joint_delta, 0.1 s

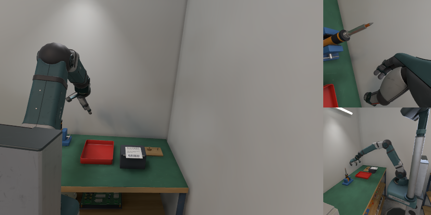R joints -6 22 94 16 -37, 705 59 207, 32 -33 -89, 82 57 8, 48, tips 15 16 124, 21 79 126, 4 78 125. Torso joints 542. Base. Camera -516 -307 594, 97 -1 -26, 2 -99 13

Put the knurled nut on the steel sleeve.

R554521489515541491t500502500i500496500m500498500 B500500500
